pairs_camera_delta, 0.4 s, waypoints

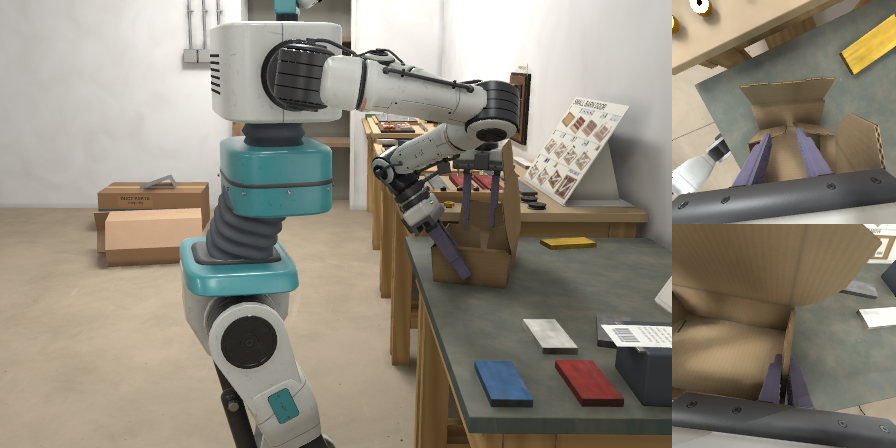R 259 94 1404, 58 82 1, -29 21 -93, 10. L 327 -9 1601, -1 97 23, 96 7 -25, 45. Base. Camera 1225, 0 -97 -23

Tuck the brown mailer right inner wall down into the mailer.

R: position x=+1 y=-3 z=+2 rotation rx=+0.4 ry=-0.7 rz=-0.7 grip=-1 | L: position x=+0 y=+10 z=-1 rotation rx=+0.6 ry=+0.7 rz=-0.4 grip=-1 | base forward=+0 left=+0 turn_left=+0.0
